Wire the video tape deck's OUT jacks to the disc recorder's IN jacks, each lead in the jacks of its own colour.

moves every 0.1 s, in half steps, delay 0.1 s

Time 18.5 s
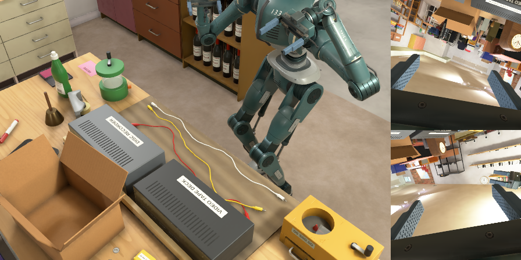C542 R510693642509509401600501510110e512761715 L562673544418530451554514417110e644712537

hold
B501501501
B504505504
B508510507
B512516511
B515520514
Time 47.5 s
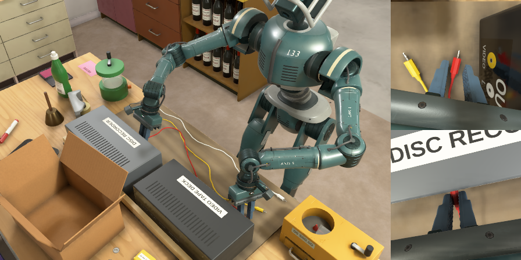C542 R448769530475594476431500573011e476729616 L539779445499596473411487456024e614721468

hold
L501508499499500501476
hold
hold
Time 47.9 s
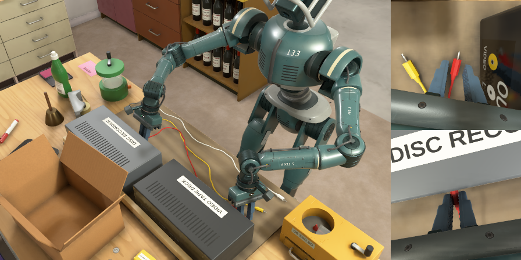C542 R448769530475594476431501573011e476729616 L539779446499596473411486456014e615721468

hold
hold
L499508499500500500500
hold
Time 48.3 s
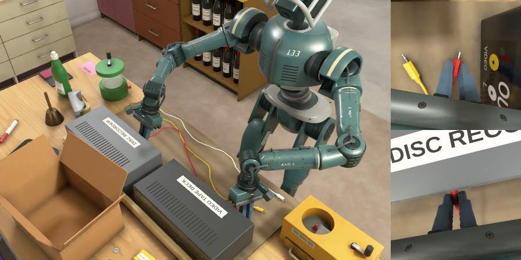C542 R448769530475594476431501573011e476729616 L539779445499596473411486456011e614721468

hold
R501500501501500499513 L500502500500510500500
L503494503500520500500
R500500500 L506482508500528500500
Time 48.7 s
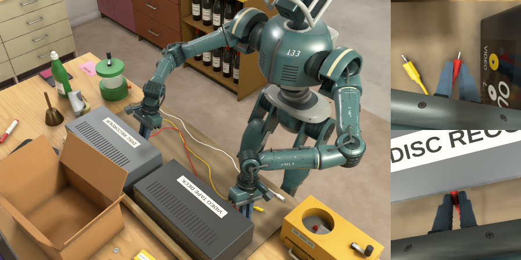C542 R448769530475594476431501573024e476729616 L539779446497596473408487463011e615721468

R500496500 L506468511500534500500
R503480503 L505462515500538500500
R507460504500498500500 L505464518500538500500
R514430502499496501500 L499468524500536500500
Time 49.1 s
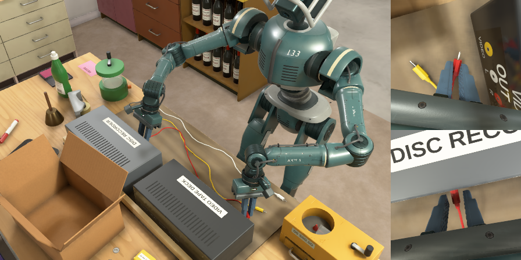C542 R448766530475594476431500573024e475727616 L540773448491596474402487485011e621718466

R524410495499492501500e494474492 L490472529501536501500
R536418468499490499500 L481482532500536500500e501490499
R549442439500488500476 L477492531500536500500e493490499
R555464417500486500500 L473500532500538500500
